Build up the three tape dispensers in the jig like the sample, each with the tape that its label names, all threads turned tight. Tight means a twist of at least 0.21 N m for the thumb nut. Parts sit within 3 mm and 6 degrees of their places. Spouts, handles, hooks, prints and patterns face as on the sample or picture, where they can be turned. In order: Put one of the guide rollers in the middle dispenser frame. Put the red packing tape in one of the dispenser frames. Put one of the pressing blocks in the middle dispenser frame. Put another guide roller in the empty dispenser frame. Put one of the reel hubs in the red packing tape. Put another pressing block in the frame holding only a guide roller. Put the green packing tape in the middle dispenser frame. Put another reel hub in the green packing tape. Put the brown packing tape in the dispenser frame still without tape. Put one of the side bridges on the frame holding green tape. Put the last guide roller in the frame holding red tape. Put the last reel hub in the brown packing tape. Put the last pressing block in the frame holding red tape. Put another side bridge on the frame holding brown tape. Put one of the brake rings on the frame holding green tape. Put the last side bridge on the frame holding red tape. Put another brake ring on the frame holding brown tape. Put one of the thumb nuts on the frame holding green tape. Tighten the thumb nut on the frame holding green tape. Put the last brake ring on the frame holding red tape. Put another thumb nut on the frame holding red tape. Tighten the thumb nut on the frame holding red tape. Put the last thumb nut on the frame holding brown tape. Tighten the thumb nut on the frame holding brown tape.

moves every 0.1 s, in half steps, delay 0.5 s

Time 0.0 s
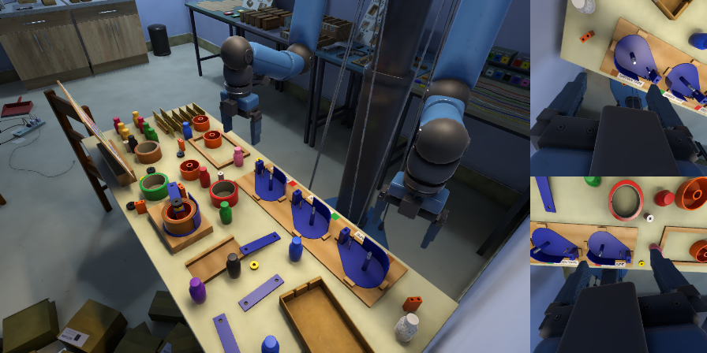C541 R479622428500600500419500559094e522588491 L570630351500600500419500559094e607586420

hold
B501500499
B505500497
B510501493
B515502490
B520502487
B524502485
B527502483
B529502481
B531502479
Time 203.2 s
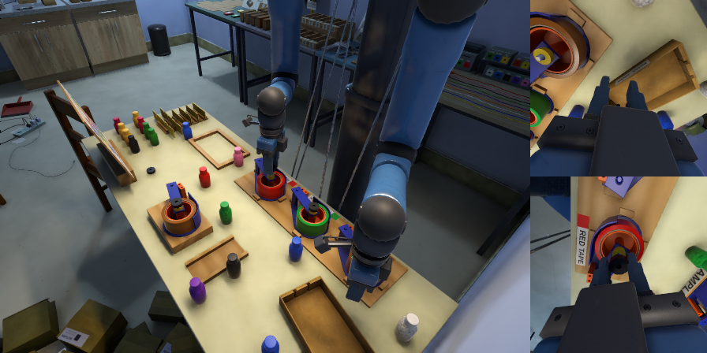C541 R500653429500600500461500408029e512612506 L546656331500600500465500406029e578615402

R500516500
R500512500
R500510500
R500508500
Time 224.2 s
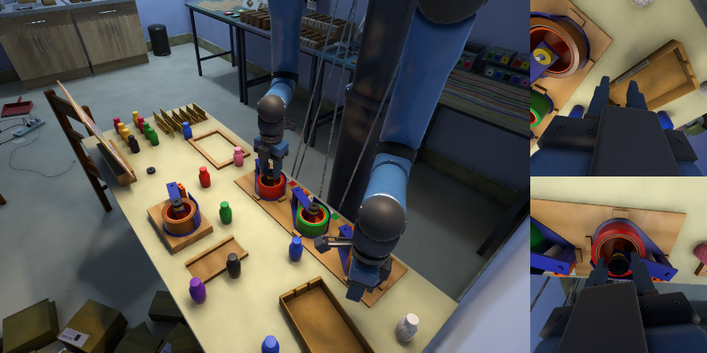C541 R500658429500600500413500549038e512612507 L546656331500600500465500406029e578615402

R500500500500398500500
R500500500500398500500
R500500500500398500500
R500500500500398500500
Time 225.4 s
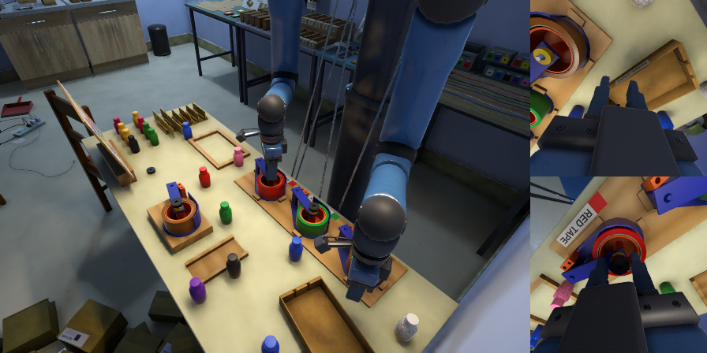C541 R500658430500600500526500403038e512612507 L546656331500600500465500406029e578615402

R500498500498480499500
R500500500
R500500500500500500462
hold
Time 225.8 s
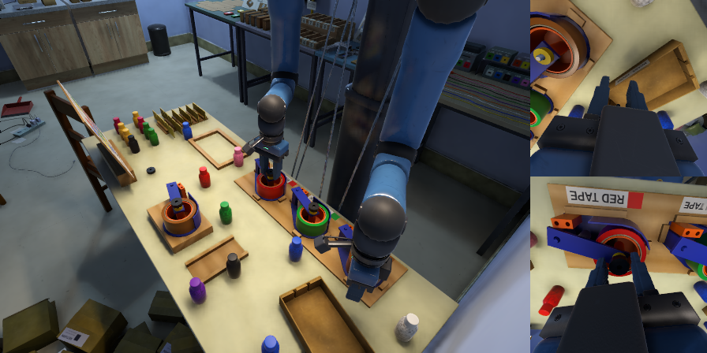C541 R500658429500600500586500449038e512612507 L546656331500600500465500406029e578615402

hold
hold
hold
hold
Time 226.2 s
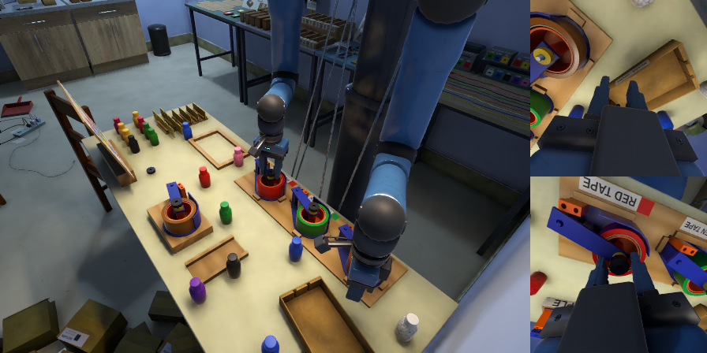C541 R500658429500600500594500465038e512611508 L546656331500600500465500406029e578615402

hold
hold
R502500501500542500500
R502500501500586500500
R500500500500600500500
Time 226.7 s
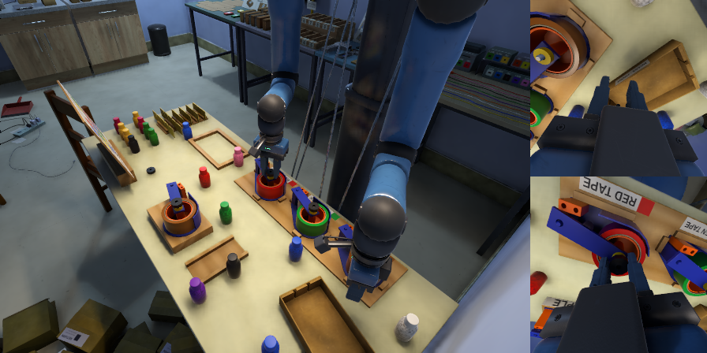C541 R500658429500600500594500465029e512612508 L546656331500600500465500406029e578615402

R500500500500600500500
R502500501500602500500
R502500501500604500500
R502500501501604498500
R502502501501606498500
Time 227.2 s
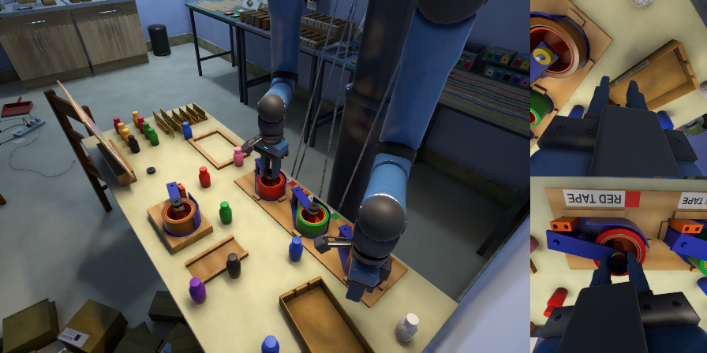C541 R500658429500600500572500431029e512611508 L546656331500600500465500406029e578615402

R502502501501608498500
R502502501501610498500
R502502501500610500500
R500502503500610500500
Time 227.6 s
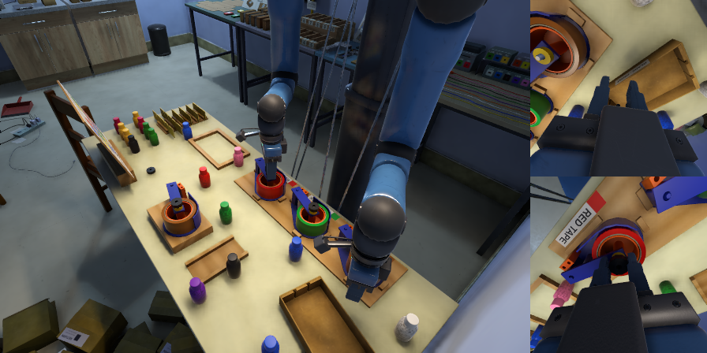C541 R500658429500600500516500401029e512611508 L546656331500600500465500406029e578615402

R499502504501608498500
R499502504501608498500
R501502506500608500500
R501502506500610500500
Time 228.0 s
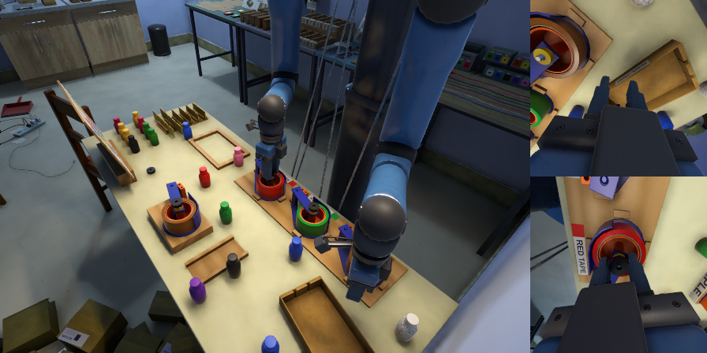C541 R500658429500600500436500423030e512612507 L546656331500600500465500406029e578615402

R502502504501612498500
R503502503501612498500
R502500501501610498500
R502500501501608498500
